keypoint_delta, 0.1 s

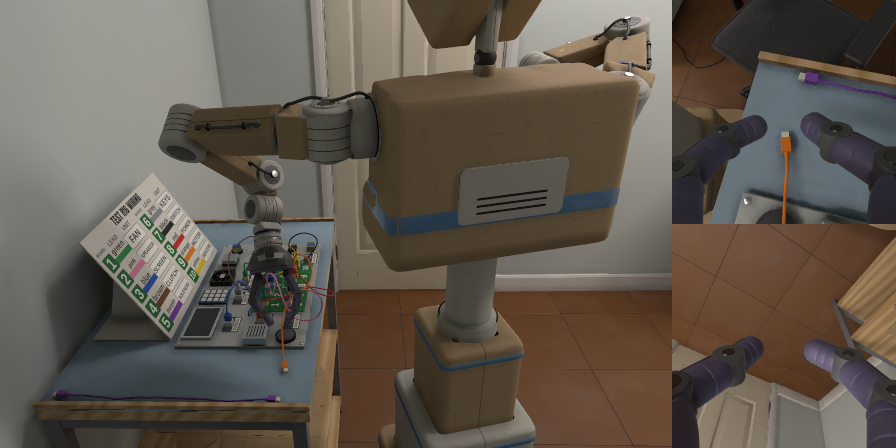R 438 540 1276, -8 98 16, -89 0 -45, 26, tips 0 -21 146, 0 21 147. L -147 643 870, 14 73 -67, -98 0 -21, 21, tips 0 19 146, 0 -19 146. Base. Camera 772, -2 45 89, 100 5 0

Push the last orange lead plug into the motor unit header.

R500500501503500501495500497t500499500i500501500 L497545496511502502510502507i500500500 B500500500
